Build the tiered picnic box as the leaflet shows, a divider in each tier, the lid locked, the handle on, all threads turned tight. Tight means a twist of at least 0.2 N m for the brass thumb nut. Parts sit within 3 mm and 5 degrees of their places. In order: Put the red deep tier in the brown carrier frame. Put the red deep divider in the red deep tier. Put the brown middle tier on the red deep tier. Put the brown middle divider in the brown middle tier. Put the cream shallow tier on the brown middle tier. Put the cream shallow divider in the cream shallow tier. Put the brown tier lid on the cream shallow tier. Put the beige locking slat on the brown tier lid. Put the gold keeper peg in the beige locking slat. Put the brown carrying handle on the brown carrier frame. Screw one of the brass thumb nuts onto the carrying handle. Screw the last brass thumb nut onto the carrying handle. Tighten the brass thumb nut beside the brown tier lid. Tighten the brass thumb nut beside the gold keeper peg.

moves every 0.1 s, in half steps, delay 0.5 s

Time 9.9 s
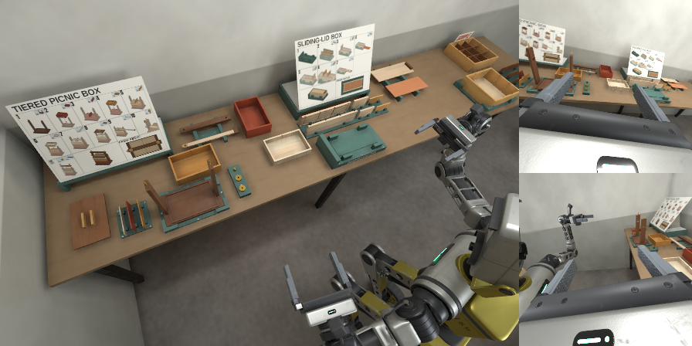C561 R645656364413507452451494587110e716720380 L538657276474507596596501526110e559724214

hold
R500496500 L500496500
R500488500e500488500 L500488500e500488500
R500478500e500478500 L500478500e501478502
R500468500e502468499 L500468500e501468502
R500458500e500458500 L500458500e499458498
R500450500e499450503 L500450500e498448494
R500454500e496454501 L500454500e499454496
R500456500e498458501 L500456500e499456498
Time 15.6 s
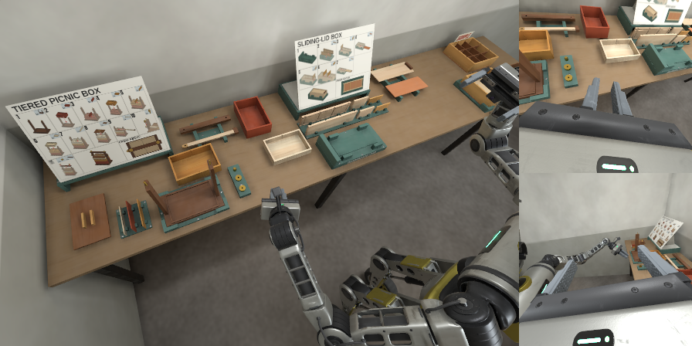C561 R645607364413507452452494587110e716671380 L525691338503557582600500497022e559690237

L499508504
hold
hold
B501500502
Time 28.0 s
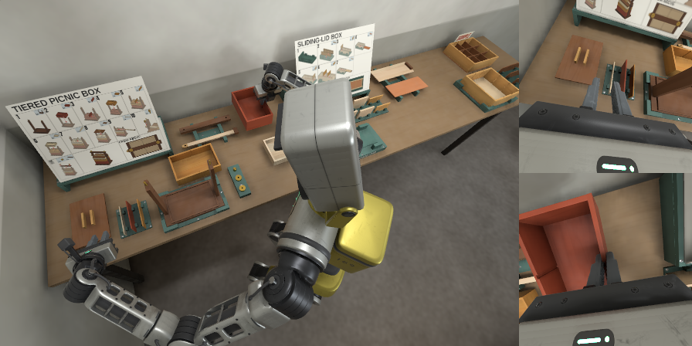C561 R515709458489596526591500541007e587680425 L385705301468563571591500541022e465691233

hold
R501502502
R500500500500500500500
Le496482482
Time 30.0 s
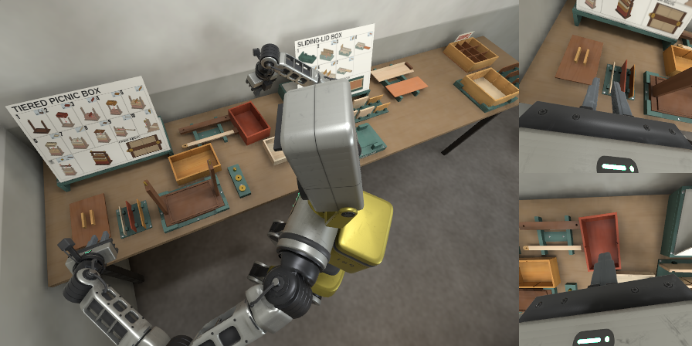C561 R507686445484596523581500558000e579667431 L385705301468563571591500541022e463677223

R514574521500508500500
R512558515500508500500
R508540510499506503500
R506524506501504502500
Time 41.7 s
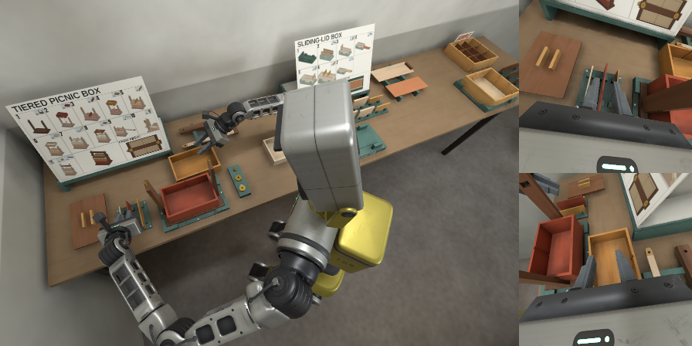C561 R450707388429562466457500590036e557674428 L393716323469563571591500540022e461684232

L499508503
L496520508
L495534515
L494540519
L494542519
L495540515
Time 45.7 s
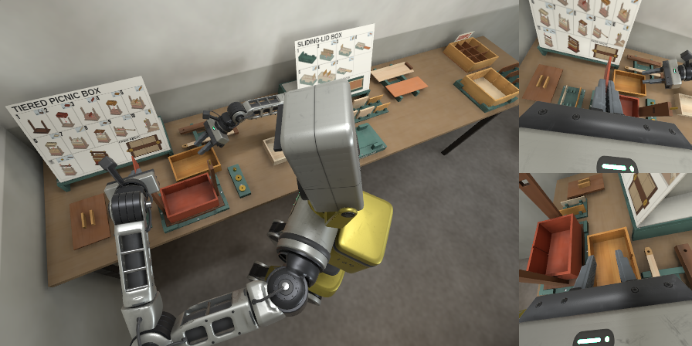C561 R450708388429562466456500590036e558675428 L424659335469563571592500540003e453662235

L524598519e515542499
L518592515
L513580512
L508566510
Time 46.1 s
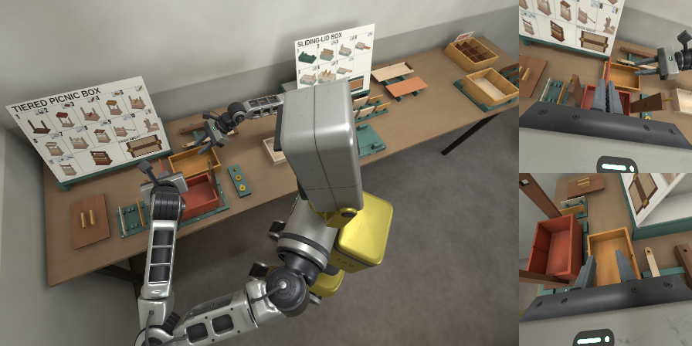C561 R450708388429562466456500590036e558675428 L437674340469563571592500540003e454669236

L505548507
L504532505
L503516501
L500506500
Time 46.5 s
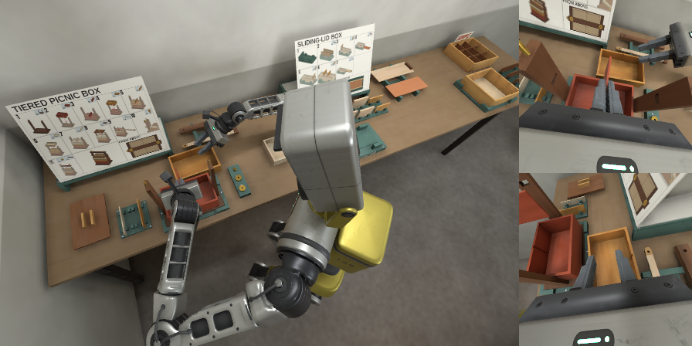C561 R450708388429562466456500590036e558674428 L443695345469563571592500540003e457679236

hold
hold
hold
L499500498510500505500
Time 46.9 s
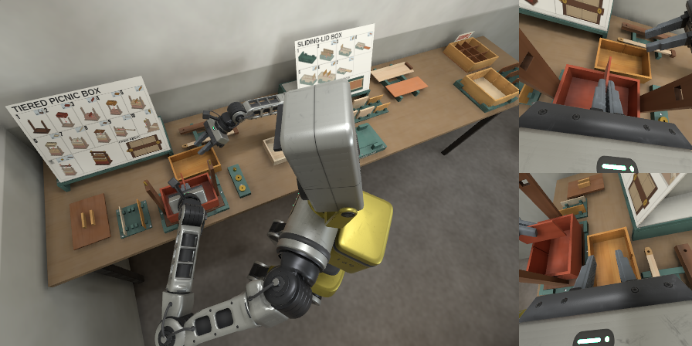C561 R450708388429562466456500590036e558675428 L444706347469563571592500540003e460685236

L501504496518500509500
L502510495513500506500
L502514499
L502512499
L501506497499500498500
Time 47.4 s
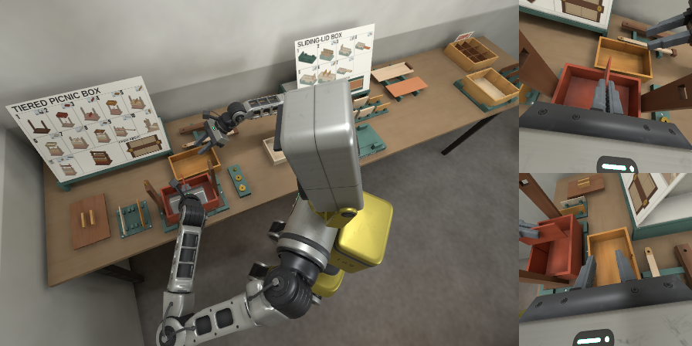C561 R450708388429562466456500590036e558675428 L444707347469563571592500540003e460685236

L501506497494500496500
L498510501490500495500
L499516504488500496500
L498522505490500495500
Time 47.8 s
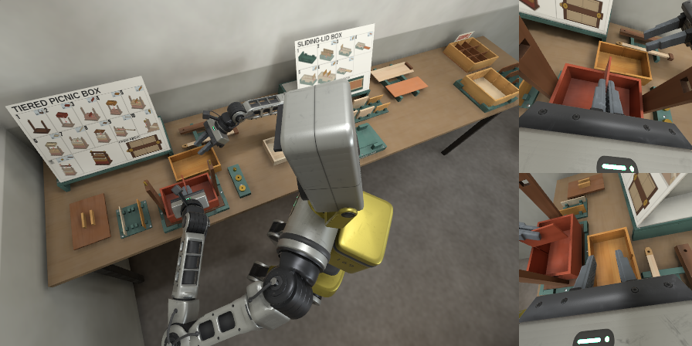C561 R450708388429562466456500590036e558675428 L445709346467555576592500540003e463689233

L499536503
L498546501
L500544500
L500534500
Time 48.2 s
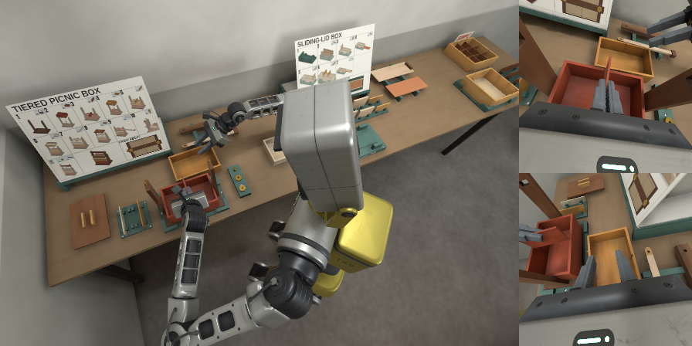C561 R450708388429562466456500590036e558675428 L445710346468558575592500540003e463688234

L500524500
L500514500e500498500
L500506500
hold
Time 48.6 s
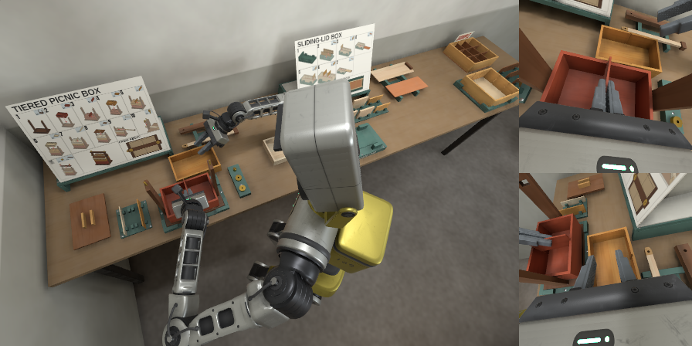C561 R450708388429562466456500590036e558675428 L444718346469563571592499540003e463690235

hold
L500502500498500501514
hold
hold
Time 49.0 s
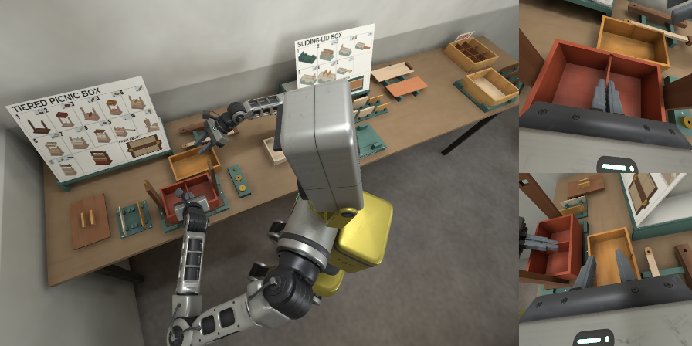C561 R450708388429562466456500590036e558674428 L444723346469563571592500540003e465692235

hold
R497502503501500497500 L499494498
R489508506502500493500 L502484493
R479516512506500487500 L506470487
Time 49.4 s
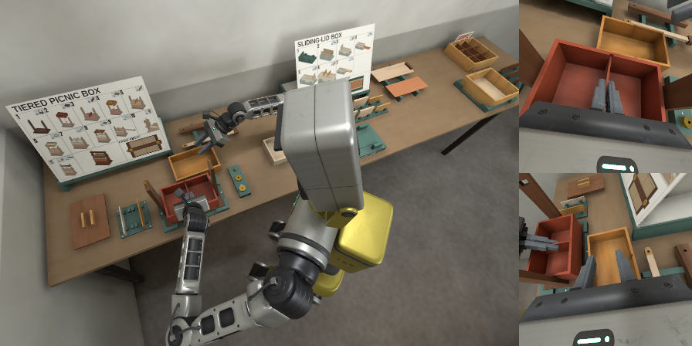C561 R450708388429562466456500590036e558674428 L444723346469563571592500540004e464691235

R467522522512500479500 L509454482502500499500
R462526526514502472500 L503448473502502499505
R461528527515502469500 L496448465500504500500
R461528527515502471500 L480454454501506502500
R464524525514500474500 L460462440503510501500
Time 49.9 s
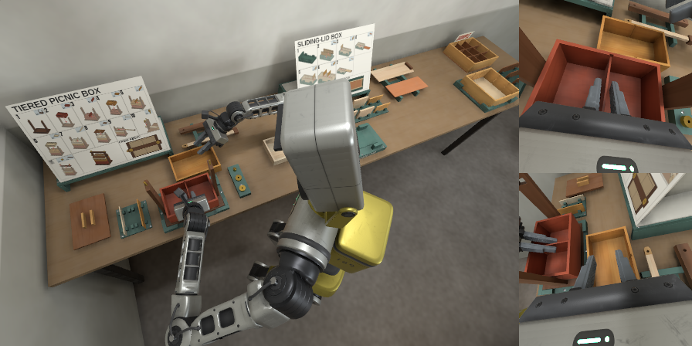C561 R449709389431564466456500590036e556674427 L445722346469563571592500540017e464691235

R473518520512500479500 L444474431504514501500
R483512512508502487500 L433490428504514501500
R490506508504502492500 L427502430503514501500
L425510431503514501500
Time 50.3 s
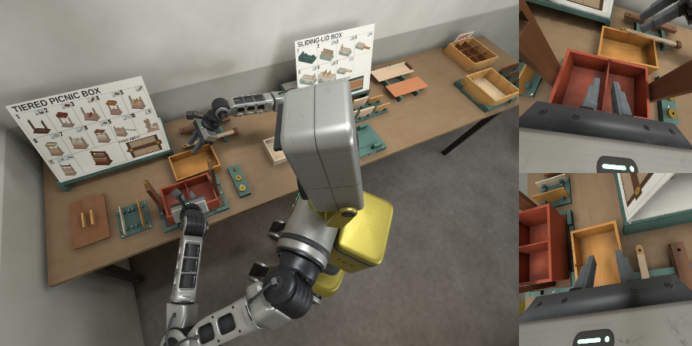C561 R441714394444579473457501590036e543673423 L445711340470563572592500538022e463685229

L428512434504514501500
L434514438505512502500
L444512448503510503500
L454510459503508501500
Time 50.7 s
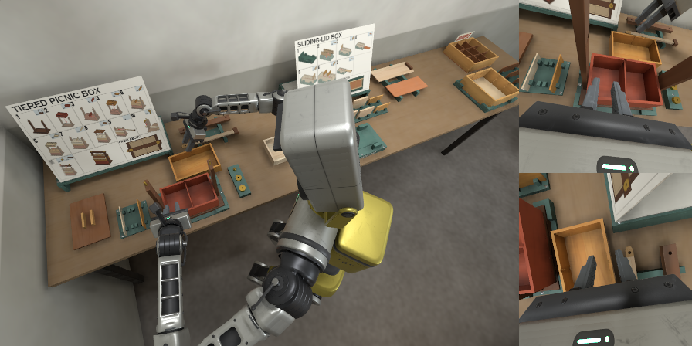C561 R435718398458588480457500590036e530670417 L434706326476561576595500530022e467674215

L465506474502506499500
L477504483500504500500
L488504491
L495502498
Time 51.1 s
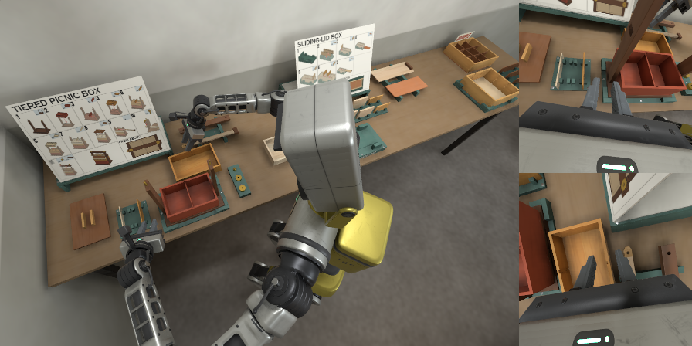C561 R435718399459589480457500591036e529670417 L420708313482559579598500522022e470671210

hold
hold
hold
R500510500
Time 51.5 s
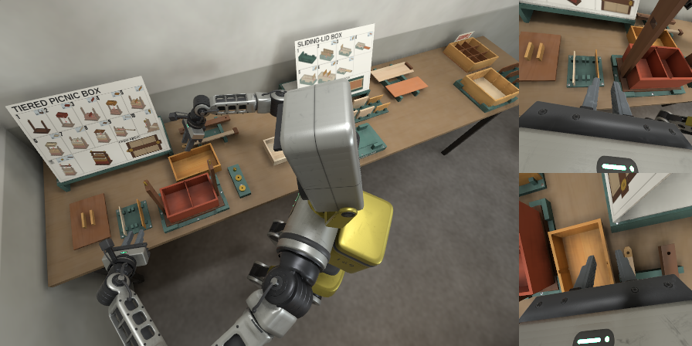C561 R435718399459589480458500591036e529670417 L410710305487557581599500516022e469673211

R500524500
R502538499
R502544499502500499500
R500546500
R499542498
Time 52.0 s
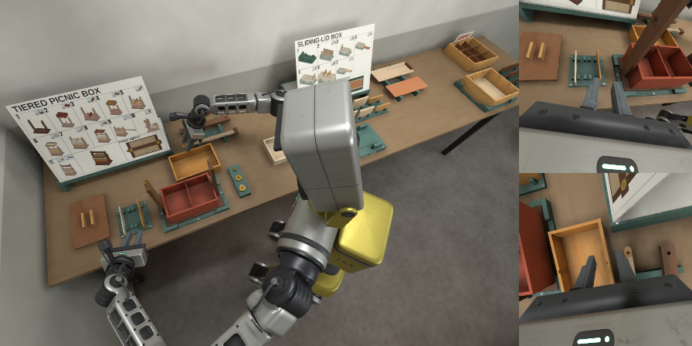C561 R435718399459589480458500591036e529670417 L409710304487557581599500516022e469673211

R499532498
R500520500
R501510502
hold
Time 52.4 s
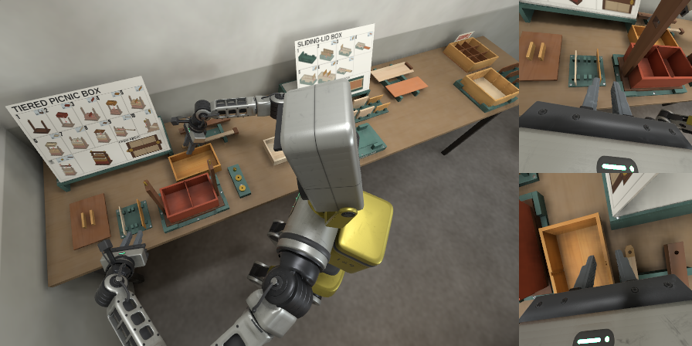C561 R435726399459589481458500591036e529673416 L409710304487557581599500516022e469673211

R500500500
hold
R500500500500500500464
hold
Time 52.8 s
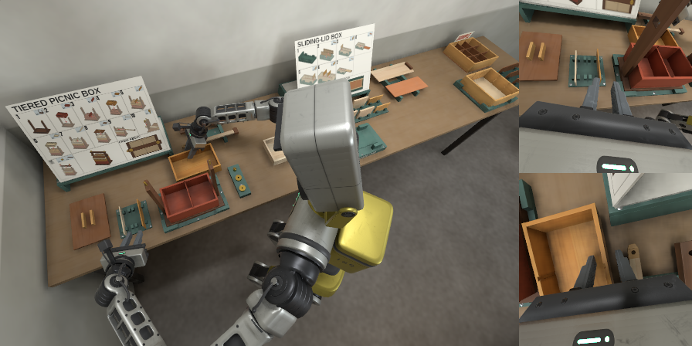C561 R435732399459589481458500591036e529676414 L409710304487557581599500516022e469673211

hold
hold
R500498500
R500488500
R500472500
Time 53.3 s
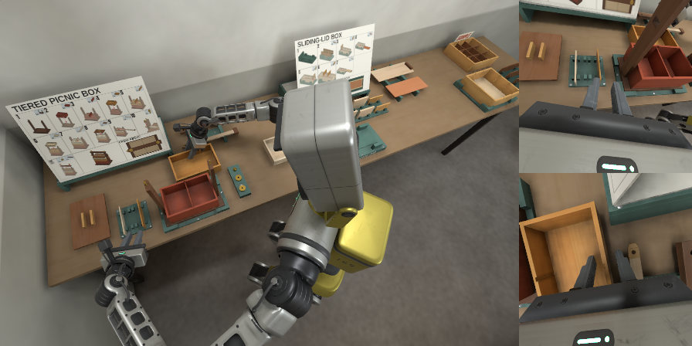C561 R435733399459589481458500591031e529676414 L409710304487557581599500516022e469673211

R500446500
R499424498
R498406494
R499398492
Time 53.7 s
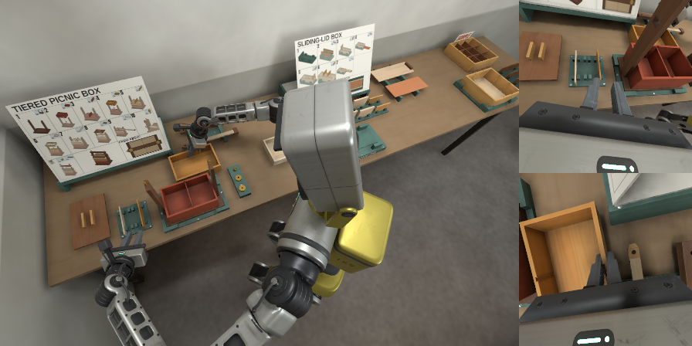C561 R435733399459589481458500591007e529676414 L409710304487557581599500516022e469673211

R500394487
R498394484
R497394478
R496396472
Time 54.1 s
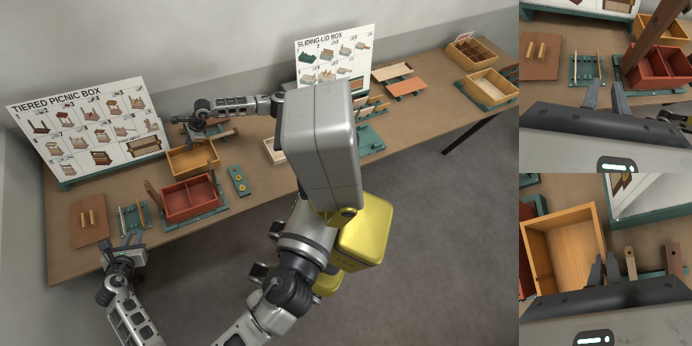C561 R435720399459589481458499591007e529672416 L409710305487557581599500516022e469673211

R496398465
R496402459
R496404453498502501500
R496408446
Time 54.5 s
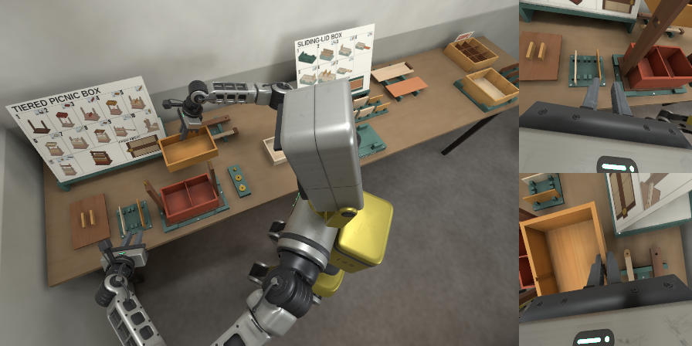C561 R434697396459589481458499591007e528662418 L409710305487557581599500516022e469673211

R498424435
R501444425500502500500
R508472419
R511496418
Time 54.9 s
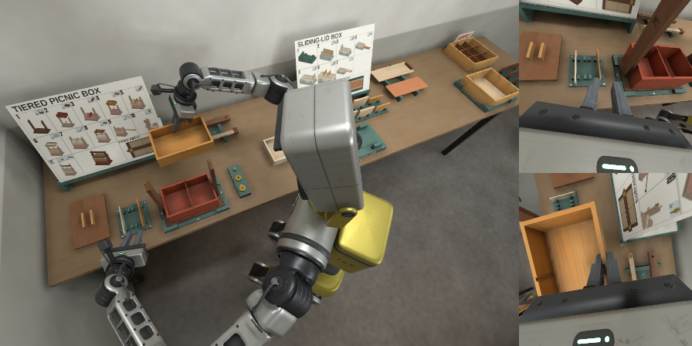C561 R434678389459589481458499591007e523651415 L409710305487557581599500516022e469673211

R514512430
R514518444
R510516463
R507510478
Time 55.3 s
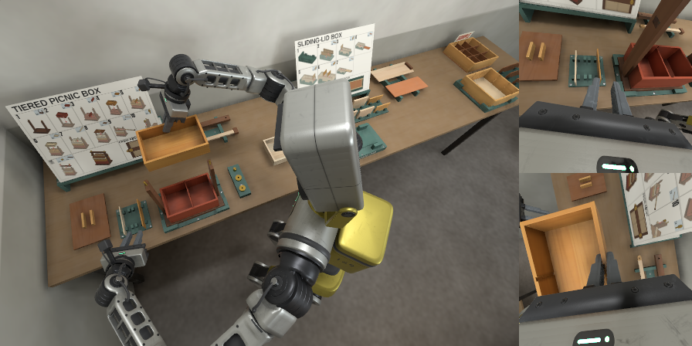C561 R433661375458589482459500591007e518642409 L409710304487557581599500516022e469673211

R503504490
hold
R500500500499502498500
hold
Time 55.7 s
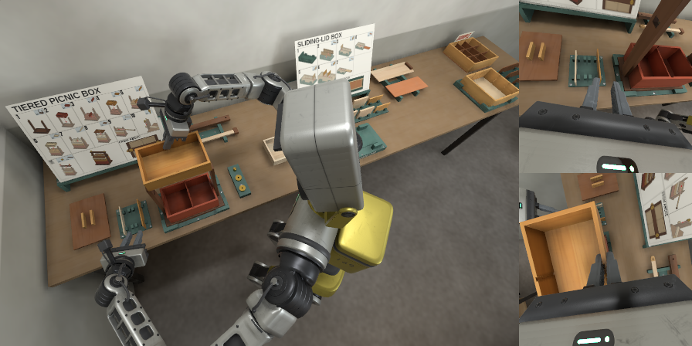C561 R436663359458589482459499591007e515642405 L409710304487557581599500516022e469673211

hold
R500510500
R500522500
R501532502
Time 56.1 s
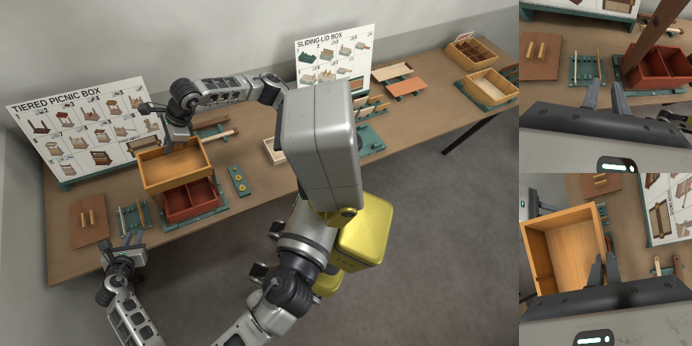C561 R437664357458589482459500591007e514643405 L409710304487557581599500516022e469673211

R500536500
R499538498
R500542500
R500548500
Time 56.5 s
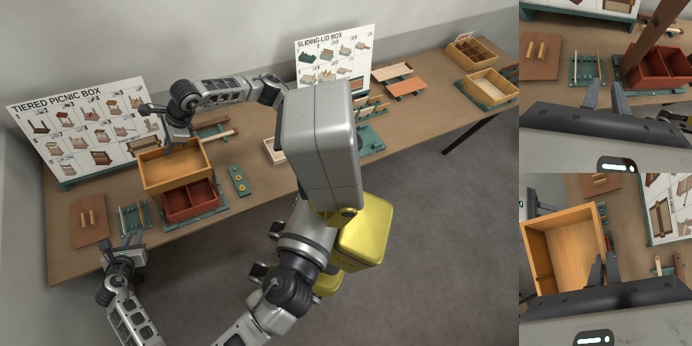C561 R437666357459589482460500592007e514643405 L409710304487557581599500516022e469673211

R501556502
R501570502
R500584500
R500590500
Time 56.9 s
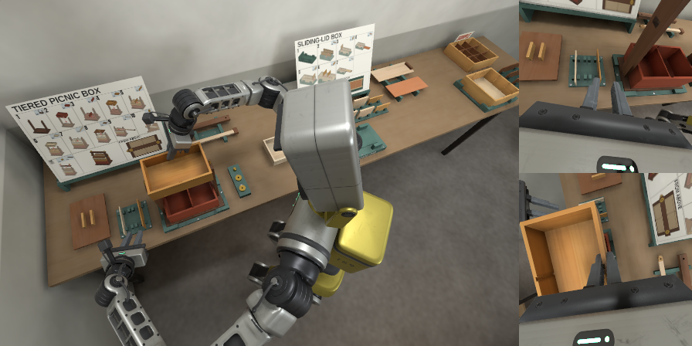C561 R437674357459589482460500592007e515647406 L409710304487557581599500516022e469673211

R502586499
R503572501
R501556502
R500538500
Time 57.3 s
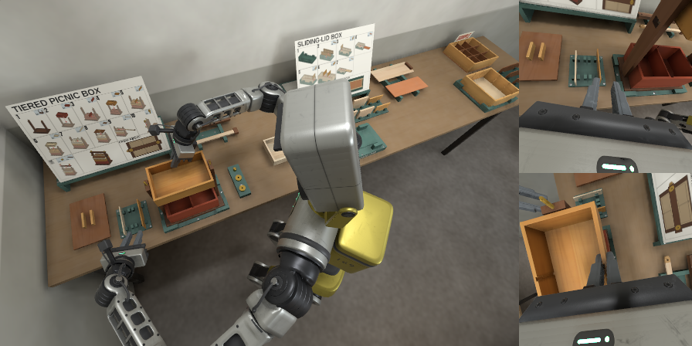C561 R437685357459589482460500592007e516654408 L409710304487557581599500516022e469673211

R500524500
hold
R500502500
hold
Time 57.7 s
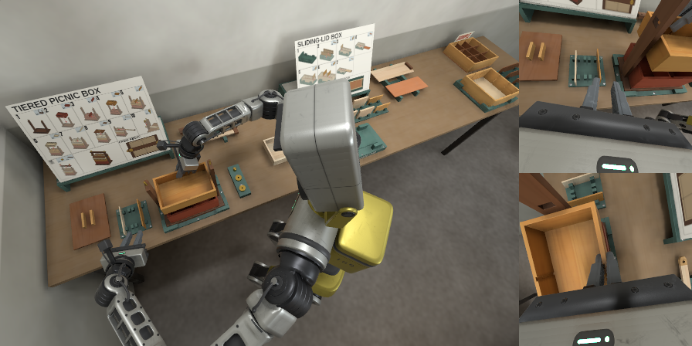C561 R437704357459589482460500592007e518663408 L409710304487557581599500516022e469673211

hold
R500502500
R500506500
R502510499
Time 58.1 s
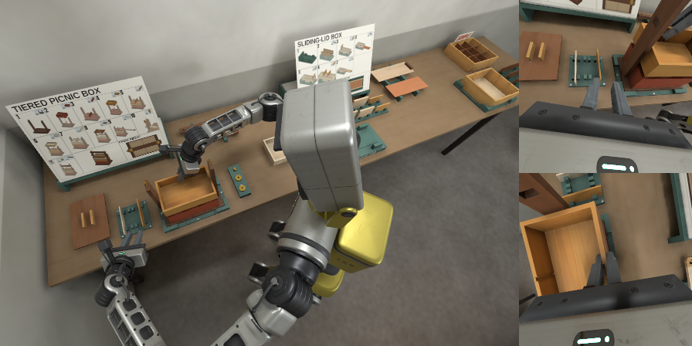C561 R437710357459589482460500592007e518666408 L409710304487557581599500516022e469673211

R501510497
R499508498
R499508498
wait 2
R502504499500500500517
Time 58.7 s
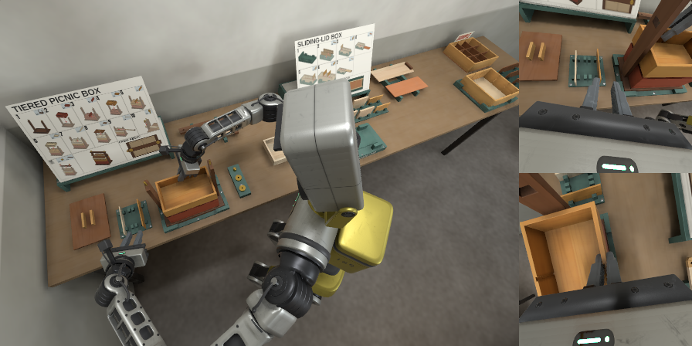C561 R436711357459589482460500592007e518667408 L409710304487557581599500516022e469673211

hold
R500502500
hold
R500494500 L499502504
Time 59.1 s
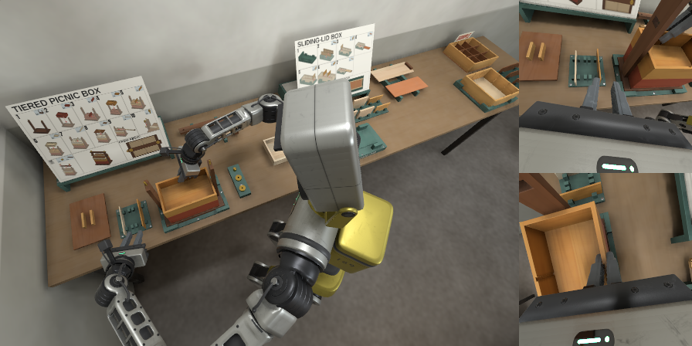C561 R436713357459589482460500592007e518667408 L409710304487557581599500516022e469673211

R500484500 L496506512500496500500
R500468500 L490512527497492499500
R498450501 L484518544496486499500
R502438506500500500512 L477524557494480500500
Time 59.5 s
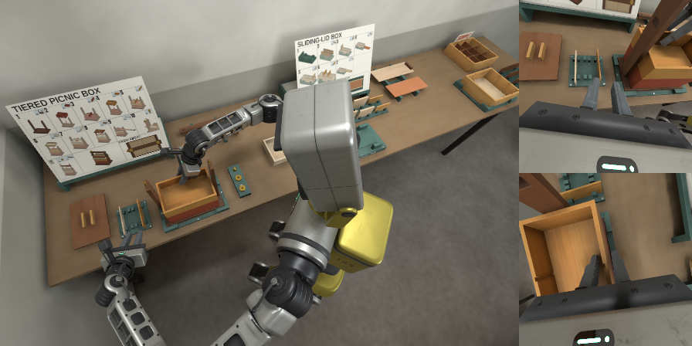C561 R437713357459589482460500592024e518668408 L409710304487557581599500516022e469673211

R506432511 L476530564493478498500
R516436526499500503500 L477526561495480498500
R528450543 L482522551496482499500e477502542
R541468562499500503500 L487514536498486501500
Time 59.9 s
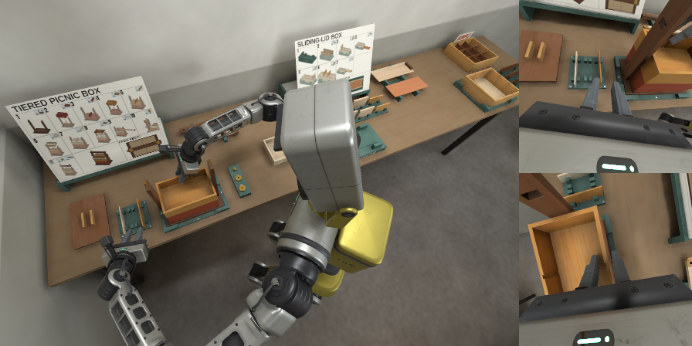C561 R437709357459589482460500592024e518666408 L408711307485558580598500519022e468674213

R551488573498498505500 L493508522498492501500
R557506578496498508500 L495506510
R561520576496498508500
R566528568495496510500e606514548
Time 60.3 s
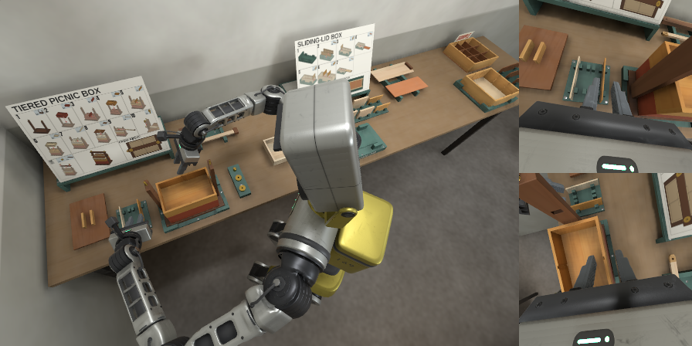C561 R439694361457589481460500592036e519660411 L403718322473562574594500535022e462677223

R571534558493496515500 L500500500
R574536548490496520500
R578534543487494524500
R580530540487494524500
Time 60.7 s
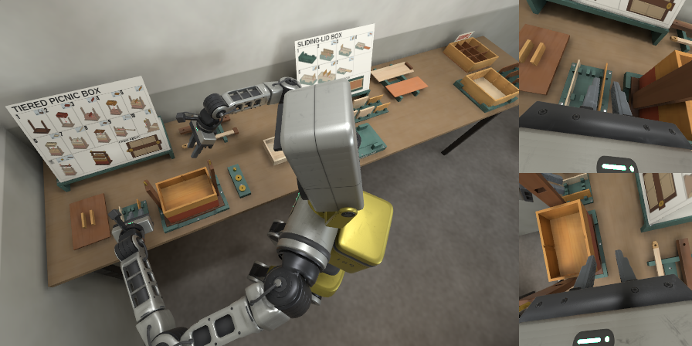C561 R450692377453586479459500591036e534660422 L401720326469563571592501539022e460677228

R582526541487494524500
R580522542488494521500
R573524540490496518500
R562524533492496513500
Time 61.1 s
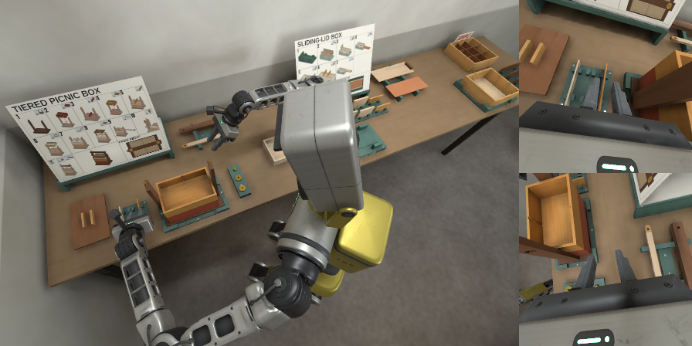C561 R466700388443578473456500590036e560664431 L401720326469563571592501539022e460677229

R550522527495496510500
R535516522496498508500
R524512513498500505500
R513506506
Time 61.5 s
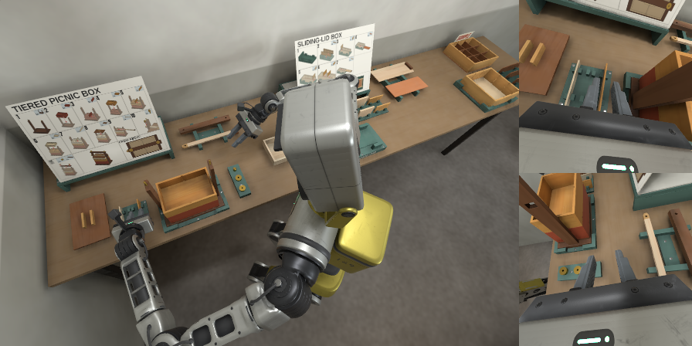C561 R484705397433564464453500588036e589660430 L401720326469563571592501539022e460677229

hold
hold
hold
L499508503
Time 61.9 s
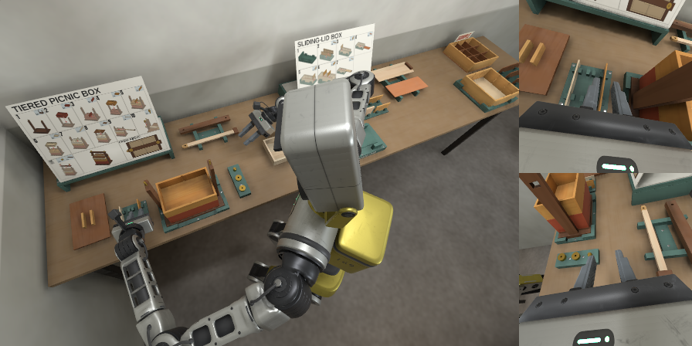C561 R494709403429558461452500587036e601653427 L401720326469563571592501539022e460677228

L496520508
L496534514499498498500
L493542517
L493542517
L493538515
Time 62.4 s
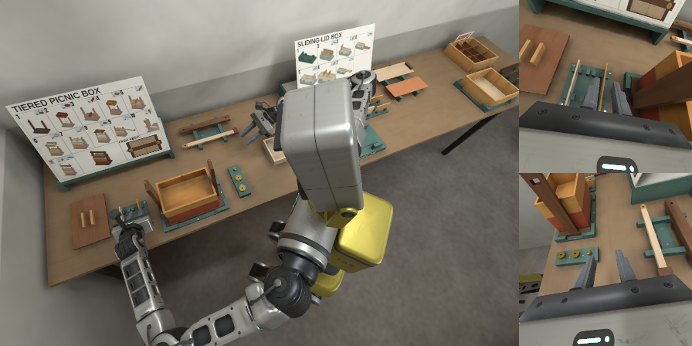C561 R495710403428557460451500587036e602652426 L401720326469563571592501539022e460677229

L496528512
L496520508
hold
hold
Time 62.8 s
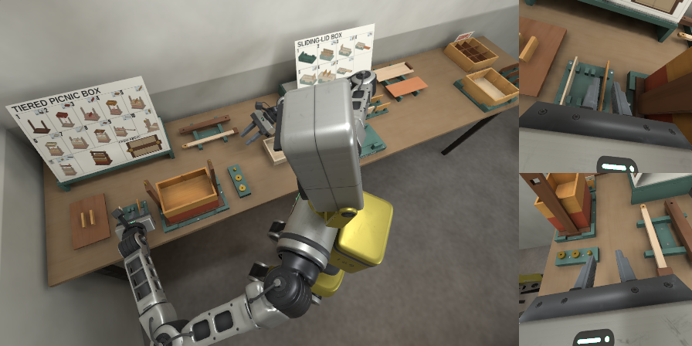C561 R495710403428557460451500587036e602652426 L400727329469563571592500540022e459680232

hold
L500500500
L500500500500500500478
hold
